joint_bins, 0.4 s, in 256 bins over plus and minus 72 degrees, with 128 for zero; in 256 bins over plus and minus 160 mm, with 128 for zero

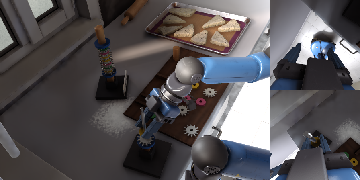R joints -28 27 84 3 -69 -4, 656 102 160, 57 36 -74, 53 -84 0, 34. L joints 6 11 104 0 -115 -6, 488 257 82, 0 0 -100, 0 -100 0, 94. Torso joints 789. Base. Camera 550 561 818, 17 -67 -72, -98 -14 -10

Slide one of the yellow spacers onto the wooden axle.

128 127 123 128 135 128 131 128 128 128 128 128 128 255 128 128 128 128
